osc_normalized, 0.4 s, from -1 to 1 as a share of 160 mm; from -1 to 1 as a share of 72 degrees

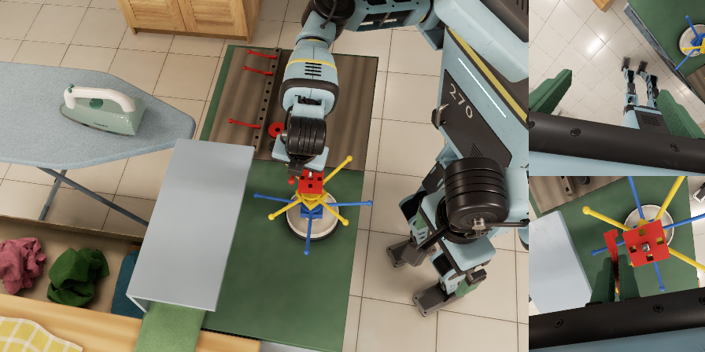R 500 -68 276, 4 -28 -96, -79 58 -20, 7. L 401 312 519, 0 0 -100, 0 -100 0, 110. Base. Camera 698 519 1323, -10 -49 -87, -93 37 -10

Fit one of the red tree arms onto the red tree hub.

[0.013, 0.415, 0.011, 0.004, 0.001, 0.049, 1.00, 0.000, 0.000, 0.000, 0.000, 0.000, 0.000, -1.00, 0.000, 0.000, 0.000]
